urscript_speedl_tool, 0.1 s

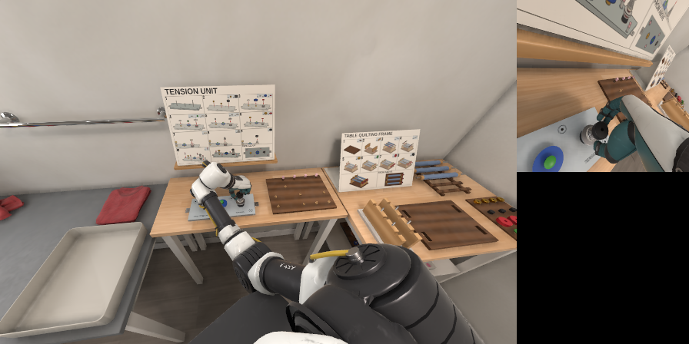R -76 598 505, 0 100 0, 75 0 67, 35, tips 10 21 124, 25 71 126, 7 71 125, -9 41 59, -22 40 53. Base. Head -37 41. Camera 1483, 1 67 74, 100 -1 0

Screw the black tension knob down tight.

speedl(in_tool([0.000, 0.000, 0.000, 0.02, -0.02, -1.98]), a=5)
rq_move(155)
set_thumb([0.000, 0.000, 0.000])
set_index([0.000, 0.000, 0.000])
set_middle([0.000, 0.000, 0.000])
set_ring([0.000, 0.000, 0.000])
set_little([-0.001, -0.006, 0.016])
set_base([0.000, 0.000, 0.00])
set_head([0.00, 0.00])
